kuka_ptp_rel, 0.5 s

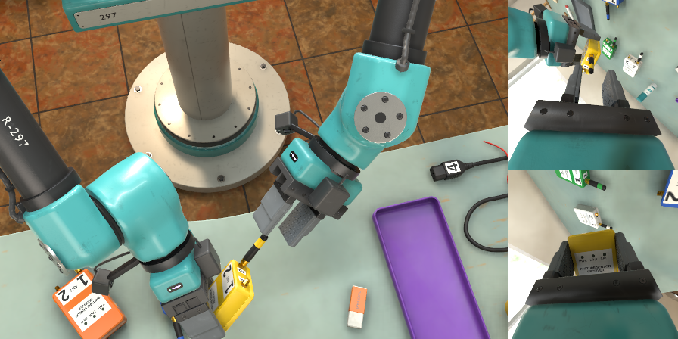R joints -5 46 88 140 -5 122, 767 -71 144, 67 26 -70, -73 4 -69, 65. L joints -10 38 93 63 26 -55, 688 40 206, 46 -71 -54, 31 70 -65, 35. Camera 872 -30 883, -36 8 -93, 21 98 0

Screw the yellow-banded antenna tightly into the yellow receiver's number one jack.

R: GRIP(54.7)
L: PTP_REL {A1 -1.18, A2 1.71, A3 -0.90, A4 1.75, A5 -2.17, A6 -18.16}
L: GRIP(26.4)
